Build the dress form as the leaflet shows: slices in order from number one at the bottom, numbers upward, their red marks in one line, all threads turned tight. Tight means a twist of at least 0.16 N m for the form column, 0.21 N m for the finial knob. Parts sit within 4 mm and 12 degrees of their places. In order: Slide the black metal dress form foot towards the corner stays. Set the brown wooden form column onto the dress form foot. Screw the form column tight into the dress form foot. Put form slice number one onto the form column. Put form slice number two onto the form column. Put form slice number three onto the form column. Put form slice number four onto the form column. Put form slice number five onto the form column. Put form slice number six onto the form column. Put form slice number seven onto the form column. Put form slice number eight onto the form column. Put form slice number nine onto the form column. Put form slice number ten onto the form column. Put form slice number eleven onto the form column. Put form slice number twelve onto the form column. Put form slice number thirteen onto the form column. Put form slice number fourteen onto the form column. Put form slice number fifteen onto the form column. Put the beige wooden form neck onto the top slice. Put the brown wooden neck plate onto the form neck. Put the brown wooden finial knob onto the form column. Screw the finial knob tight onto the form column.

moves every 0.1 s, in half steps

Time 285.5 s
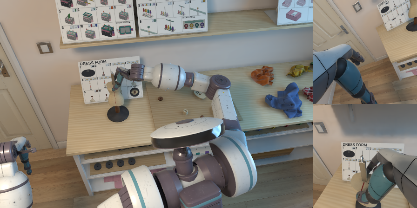C547 R439768542443582493490502599042t522515653i521600655m509555578e587743508 L355763409500600500538500407119t522514652i530370654m506370654e385791311

R547456503500498500500t500499500
R580456508501496498500t500495500i500505500m500499502e573476495
R603472514501494496500t499492500i500508500m500499507e594484490
R617494522499492496500t499490500i500510500m500499511e607496483
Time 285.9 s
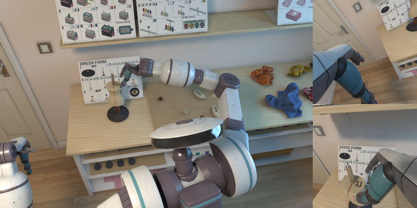C547 R454760543445583493488501599048t521511653i521604655m509554581e601740506 L355763409500600500538500407119t522514652i530370654m506370654e385791311

R619516529499490496500t500489500i501511500m500500510e609506478
R616536537500488494500t500489500i500511500m500500507e606514472
R613544540500486494500t500489500i500511500e597516469
R612548542501486492500t500489500m500500502e594516466
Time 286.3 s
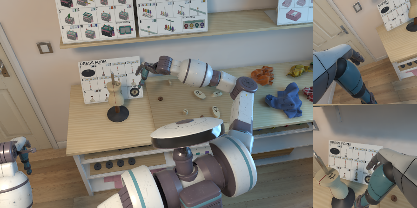C547 R478766550449585489480501598069t521497653i521619655m509554592e623742501 L355763409500600500538500407119t522514652i530370654m506370654e385791311

R612550542501486492500t501490499i501509499e588514464
R611548541503484492500e580512464
R611548541503484492500t500497499i500505499e574514462
R611550541503484492500e568514462
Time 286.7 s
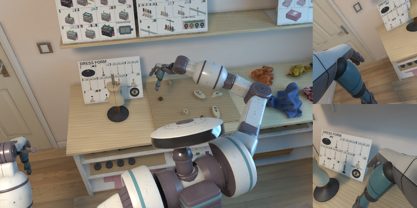C547 R502776559455588485469500595084t522487652i522628653m509554592e640745493 L355763409500600500538500407119t522514652i530370654m506370654e384791311

R612548544503486492500e561510464
R612550542503484492500e556510464
R611548540503484492500e552508465
R611548540503484492500e544508469
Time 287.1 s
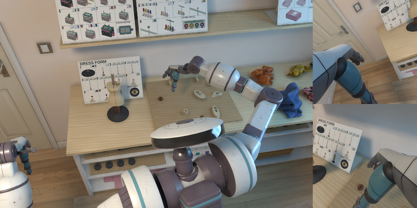C547 R523785566461590483460500592083t521487652i521627654m509554592e652747486 L355763409500600500538500407119t522514652i530370654m506370654e385791311

R611548541503484492500e537508472
R611550541504486493500e532510475
R611548541504486493500
R611548540504486495500
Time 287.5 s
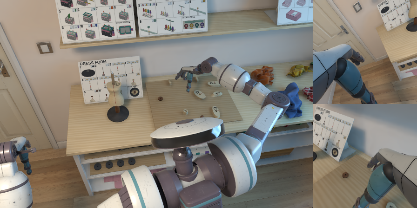C547 R549797576468593481449500586083t521487652i521627654m509554592e659749480 L355763409500600500538500407119t522514652i530370654m506370654e384791311

R611550540504486495500
R611550540504488495500
R611550540504490495500e510508491
R611552540504490495500e503510497
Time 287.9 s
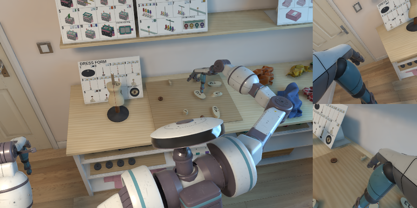C547 R573807584472594481441499581083t521487652i521627654m509554592e662752477 L355763409500600500538500407119t522514652i530370654m506370654e384791311

R602554536504492495500e497516501
R571564526501494496500e493522502
R539564515e491522503
R515544505e493516502
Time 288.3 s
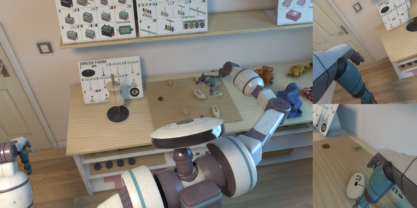C547 R589820590475595481437499578083t521487652i521627654m509554592e661757477 L355763409500600500538500407119t522514652i530370654m506370654e384791311

R504516501e501500498
Re503496499
hold
hold
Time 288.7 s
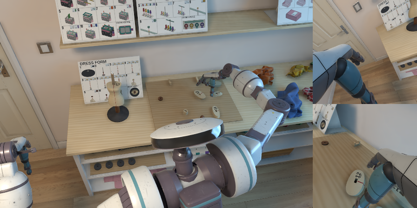C547 R590822590475595481437499578083t521487652i521627654m509554592e661757477 L355763409500600500538500407119t522514652i530370654m506370654e384791311

hold
hold
R483516494500498500500t500508501i500496501
R466532489t500510501i500495501
R464540488501498498500t500509501i500495500
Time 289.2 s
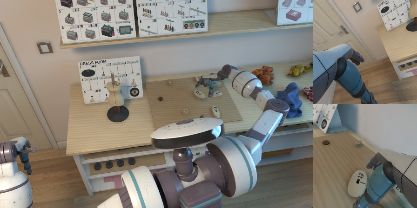C547 R586825589476595481437499577073t521494653i521620655m509554592e660758477 L355763409500600500538500407119t522514652i530370654m506370654e384791311

R475534492501498498500t500506500i500499499
R487524494t500506500i500502498
R495514496t500506500i500505498
Rt500504501i500504499
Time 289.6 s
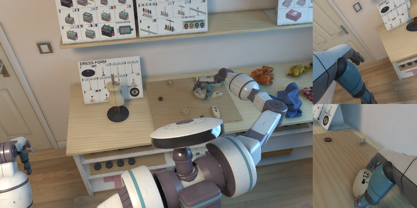C547 R583830588477595481436500577066t522500653i521618656m509554592e659760478 L355763409500600500538500407119t522514652i530370654m506370654e384791311

Rt500506501i500497501m500500498
Rt500507501i500494502m500499496
R500502500t500509500i500492501
Rt500510500i500492501m500500496
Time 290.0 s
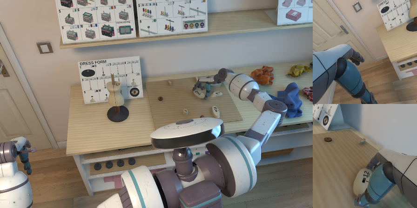C547 R583830588476595481436499577063t522503654i521620656m509553589e659760478 L355763409500600500538500407119t522514652i530370654m506370654e384791311

R500502500i500491501m500500496
Rt500511501i500489502m500500496
Rt500513501i501487502m500500496
R500494500t500514501m500500496
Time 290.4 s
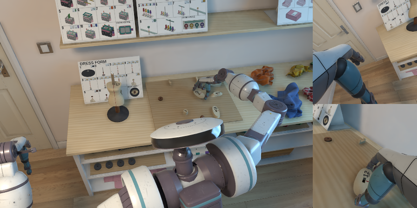C547 R583831588476595481436499577062t522504654i521619655m509553584e659760478 L355763409500600500538500407119t522514652i530370654m506370654e384791311

R498464499
R494430498500504500500t501515500i501487502m500501497
R473410487502512501500
R448410474500522500500e527454484
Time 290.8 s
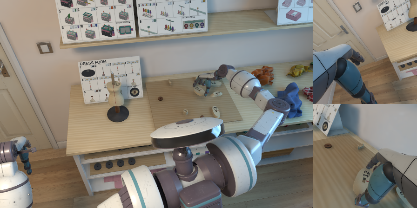C547 R581819587476595482439499579062t521504654i522619655m509554580e662756476 L355763409500600500538500407119t522514652i530370654m506370654e384791311

R420422462500528500500i500486502m500501498
R403434457500532500500
R396446450500536500500
R398442453501538503500
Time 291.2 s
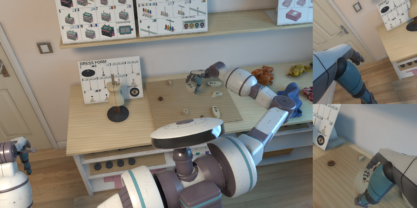C547 R562804578473595488459500591063t522504654i521619655m509555578e664749475 L355763409500600500538500407119t522514652i530370654m506370654e384791311

R398444451499542502500e481484519
R396444450500546500500e466486531
R392442451500548500500e449488544
R392442451500550500500e431492555
